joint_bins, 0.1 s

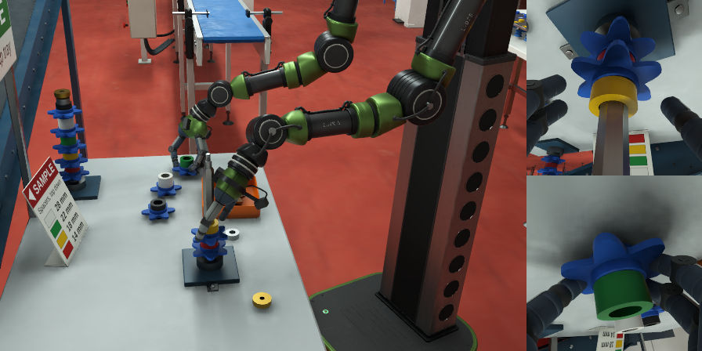R joints 26 2 72 13 -30 -146, 545 -350 27, 40 41 -82, -58 81 12, 45, tips 0 -31 145, 12 35 147, -12 26 145. L joints -12 15 73 -26 -47 -107, 667 98 119, 29 -32 -90, 75 66 1, 80, tips 0 49 145, 12 -48 147, -12 -48 147. Torso joints 740. Base. Camera 1108 1103 809, -44 -77 -46, -88 48 3

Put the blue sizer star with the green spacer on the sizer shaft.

127 125 142 124 117 133 61 128 128 128 128 128 128 128 128 128 128 128 128 128 128 128 162 128 128 128 128 128 128 128 128 128 128 128 128 128
